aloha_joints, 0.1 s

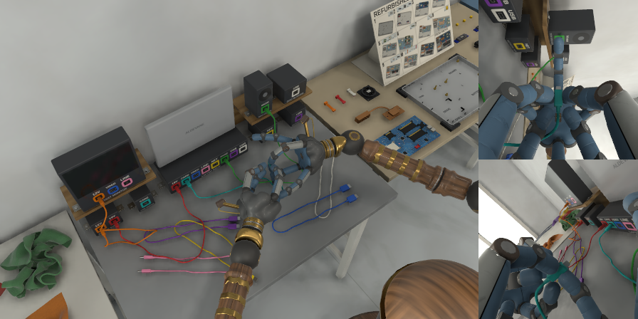R joints 55 27 -80 93 114 -45 97, 692 62 156, 28 96 4, 2 4 -100, 7, tips 0 -13 162, 115 0 177, 0 14 162, -116 0 176. L joints 78 53 -119 113 36 7 -128, 671 80 155, 66 -75 -2, 52 44 73, 24, tips 0 22 179, 22 0 178, 0 -22 179, -22 0 179. Torso joints 351. Base. Camera 87 520 1184, 52 -31 -80, -56 -83 -5
[1.360, 0.930, -2.081, 1.967, 0.623, 0.119, -2.231, 0.12, 0.000, 0.022, 0.179, 0.022, 0.000, 0.178, 0.000, -0.022, 0.179, -0.022, 0.000, 0.179, 0.952, 0.473, -1.403, 1.621, 1.981, -0.794, 1.688, 0.04, 0.000, -0.013, 0.162, 0.115, 0.000, 0.177, 0.000, 0.014, 0.162, -0.116, 0.000, 0.176, 0.351, 0.000, 0.000, 0.000]

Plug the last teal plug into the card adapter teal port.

[1.361, 0.924, -2.080, 1.970, 0.620, 0.112, -2.233, 0.13, 0.000, 0.022, 0.179, 0.022, 0.000, 0.179, 0.000, -0.022, 0.179, -0.022, 0.000, 0.179, 0.952, 0.473, -1.403, 1.621, 1.981, -0.793, 1.688, 0.00, 0.000, -0.003, 0.155, 0.115, 0.000, 0.177, 0.000, -0.002, 0.151, -0.116, 0.000, 0.176, 0.351, 0.000, 0.000, 0.000]
